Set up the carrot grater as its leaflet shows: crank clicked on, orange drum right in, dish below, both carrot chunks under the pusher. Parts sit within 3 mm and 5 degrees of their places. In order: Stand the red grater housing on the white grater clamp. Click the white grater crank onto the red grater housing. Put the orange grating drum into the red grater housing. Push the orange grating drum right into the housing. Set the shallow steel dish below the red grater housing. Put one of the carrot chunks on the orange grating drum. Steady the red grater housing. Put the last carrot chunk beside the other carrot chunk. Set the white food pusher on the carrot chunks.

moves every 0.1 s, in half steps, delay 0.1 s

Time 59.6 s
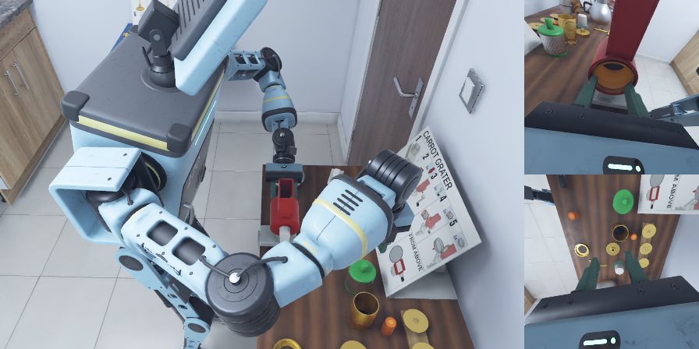C545 R557669363500600500598500517045e497631318 L518720436496534406400499503049e505672557

L506498569509500501500
L514492578519502503500
L521492569529502508500e496432527
L527492556537502511500e506438515
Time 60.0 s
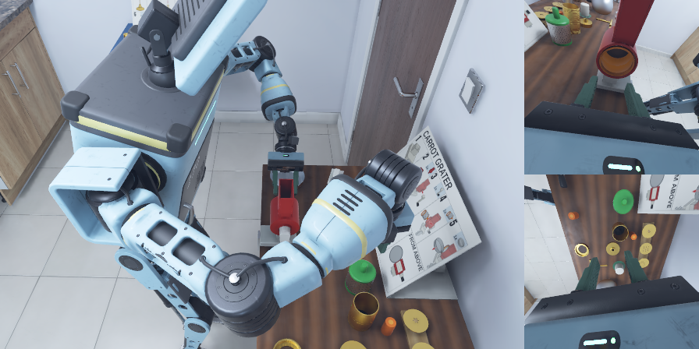C545 R557669363500600500598500517045e497631317 L521719450495546411400496504049e500661565

L525494546539500510494e510450504
L526492543538500509500
L525496546539500510495
L527494545538498509500
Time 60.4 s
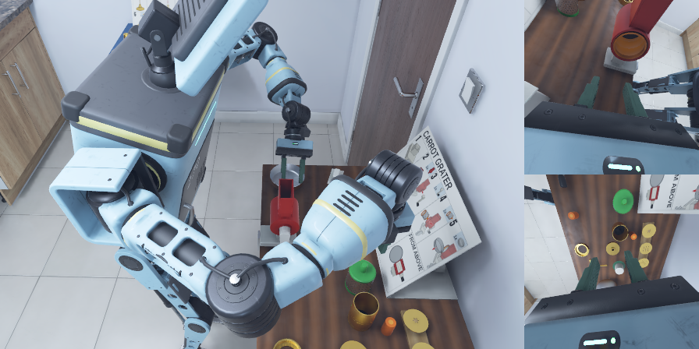C545 R557669363500600500599500517045e497631317 L527718461490569428401488501040e502652566

L527492545538498509496
L525492546538498509500
L525492546537498507496
L525490546537498507500
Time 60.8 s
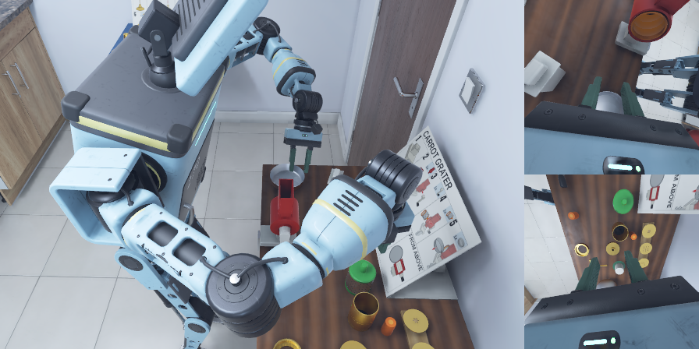C545 R557669363500600500598500517045e497631317 L532716471487586450402483495032e505648565

L527490545537498507500
L527490545539498506500e530476479
L525490546538496504500
L524492549538496504500
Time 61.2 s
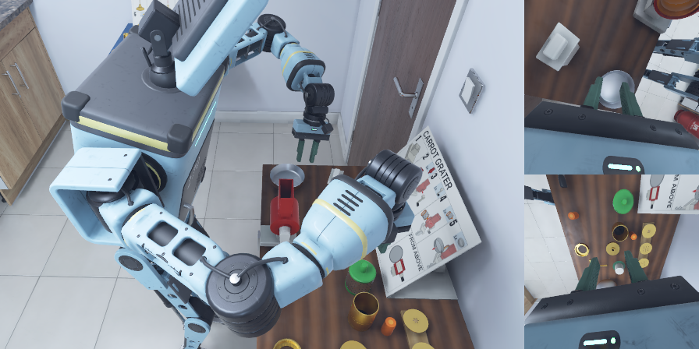C545 R558669363500600500598500517045e497631317 L538714481485596476403481488032e510644561

L522500545536498503497
L515518533527498502497
L506532521518498502500
L500524511509500501500
